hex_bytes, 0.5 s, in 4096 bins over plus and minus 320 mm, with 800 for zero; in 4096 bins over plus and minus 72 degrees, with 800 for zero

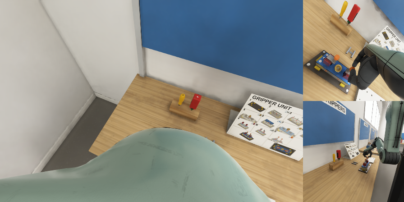R 302 807 64, 1 100 -7, 35 6 93, 3, tips 22 38 129, 24 67 132, 8 53 77, -14 51 68. Base. Camera 942, 0 86 51, 100 0 0

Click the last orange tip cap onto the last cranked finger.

801805809800800800FFF7FA7DC80D7F881F8148008067FA800806800800800800
